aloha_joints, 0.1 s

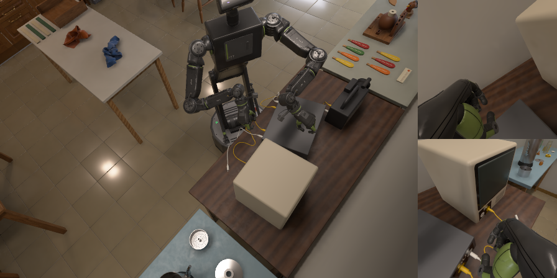R joints 42 26 -55 122 21 -99 112, 458 -45 172, 15 51 -85, 79 -58 -21, 10, tips 17 29 106, 18 65 108, 6 43 74, -10 40 66, -21 39 59. L joints 80 27 -87 86 32 -93 95, 622 181 206, 16 12 -98, -78 -59 -20, 7, tips 22 -33 108, 17 -66 110, 6 -43 76, -10 -40 66, -21 -39 60. Torso joints 466. Base. Camera 1214 -354 1501, -49 2 -87, 29 95 -14
[1.389, 0.472, -1.514, 1.493, 0.563, -1.617, 1.664, 0.07, 0.022, -0.033, 0.108, 0.017, -0.066, 0.110, 0.006, -0.043, 0.076, -0.010, -0.040, 0.066, -0.021, -0.039, 0.060, 0.729, 0.461, -0.967, 2.122, 0.366, -1.722, 1.951, 0.11, 0.017, 0.029, 0.106, 0.018, 0.065, 0.108, 0.006, 0.043, 0.074, -0.010, 0.040, 0.066, -0.021, 0.039, 0.059, 0.466, 0.000, 0.000, 0.000]

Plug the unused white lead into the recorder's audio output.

[1.389, 0.472, -1.514, 1.493, 0.563, -1.617, 1.664, 0.21, 0.064, -0.074, 0.094, 0.020, -0.127, 0.109, 0.004, -0.107, 0.121, -0.014, -0.075, 0.112, -0.027, -0.054, 0.091, 0.729, 0.461, -0.967, 2.123, 0.366, -1.722, 1.951, 0.11, 0.017, 0.029, 0.107, 0.018, 0.065, 0.108, 0.006, 0.043, 0.074, -0.010, 0.040, 0.067, -0.021, 0.039, 0.060, 0.466, 0.000, 0.000, 0.000]
